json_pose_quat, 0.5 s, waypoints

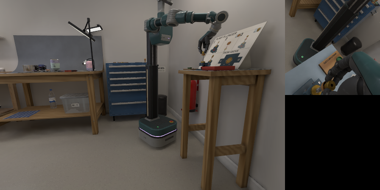R 594 -102 990, 1 0 -100, -99 15 -1, 11, tips 16 34 124, 24 59 125, 6 60 125, -10 43 56, -22 42 51. Base. Camera 1120 -1039 884, -79 58 -20, 59 80 -2
{"arm": {"position": [0.594, -0.102, 0.990], "rotation": [0.005, -0.653, 0.758, -0.001], "gripper": 0.011, "thumb": [0.016, 0.034, 0.124], "index": [0.024, 0.059, 0.125], "middle": [0.006, 0.060, 0.125], "ring": [-0.010, 0.043, 0.056], "little": [-0.022, 0.042, 0.051]}, "base": [0.000, 0.000, 0.000]}

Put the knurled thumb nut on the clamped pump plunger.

{"arm": {"position": [0.591, -0.102, 0.990], "rotation": [0.004, -0.172, 0.985, 0.003], "gripper": 0.000, "thumb": [0.016, 0.046, 0.120], "index": [0.022, 0.054, 0.124], "middle": [0.006, 0.052, 0.122]}}
